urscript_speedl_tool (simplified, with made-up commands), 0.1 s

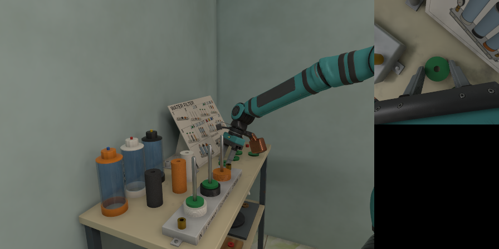R 153 405 999, -39 91 -16, -37 0 93, 51. Camera 421, -1 23 97, 100 3 0

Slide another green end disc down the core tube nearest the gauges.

speedl(in_tool([0.007, -0.006, -0.008, 0.00, 0.00, 0.00]), a=5)
rq_move(161)
